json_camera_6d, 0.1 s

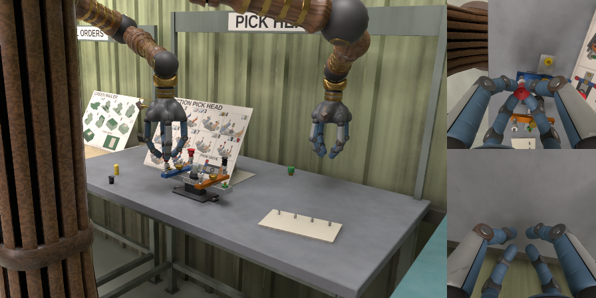R 361 10 1408, -3 96 27, -31 -26 91, 29, tips 0 -24 179, 25 0 179, 0 24 178, -25 0 179. L -186 12 1324, -3 97 26, -25 -26 93, 23, tips 0 21 179, 22 0 178, 0 -21 180, -21 0 179. Base. Camera 507, 3 -96 -26
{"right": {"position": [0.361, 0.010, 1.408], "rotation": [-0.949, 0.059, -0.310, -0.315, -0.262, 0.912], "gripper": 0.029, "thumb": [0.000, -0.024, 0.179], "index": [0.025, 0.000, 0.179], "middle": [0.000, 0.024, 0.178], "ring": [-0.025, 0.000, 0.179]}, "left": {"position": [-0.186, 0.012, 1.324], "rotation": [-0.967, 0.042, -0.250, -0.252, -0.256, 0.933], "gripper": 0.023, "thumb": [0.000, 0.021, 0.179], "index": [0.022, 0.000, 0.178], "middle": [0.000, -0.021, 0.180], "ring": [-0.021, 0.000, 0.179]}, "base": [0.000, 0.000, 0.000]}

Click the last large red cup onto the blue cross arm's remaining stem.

{"right": {"position": [0.361, 0.010, 1.408], "rotation": [-0.949, 0.060, -0.310, -0.315, -0.261, 0.913], "gripper": 0.029, "thumb": [0.000, -0.024, 0.179], "index": [0.025, 0.000, 0.179], "middle": [0.000, 0.024, 0.178], "ring": [-0.024, 0.000, 0.179]}, "left": {"position": [-0.186, 0.016, 1.325], "rotation": [-0.967, 0.042, -0.250, -0.252, -0.257, 0.933], "gripper": 0.007, "thumb": [0.000, 0.010, 0.173], "index": [0.008, -0.001, 0.171], "middle": [0.000, -0.005, 0.171], "ring": [-0.005, 0.000, 0.170]}, "base": [0.000, 0.000, 0.000]}
